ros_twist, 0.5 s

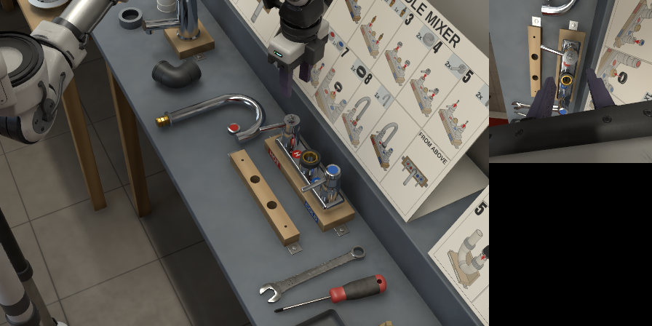R 714 -107 213, 0 0 -100, 93 37 0, 44. Base. Camera 214 -896 1108, 29 57 -77, 90 -45 0

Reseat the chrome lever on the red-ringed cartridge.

twist: {linear: {x: 0.000, y: 0.000, z: -0.051}, angular: {x: -0.01, y: 0.01, z: -1.89}}
gripper: {position: 0.044}
cmd_vel: {linear: {x: 0.000, y: 0.000}, angular: {z: 0.000}}
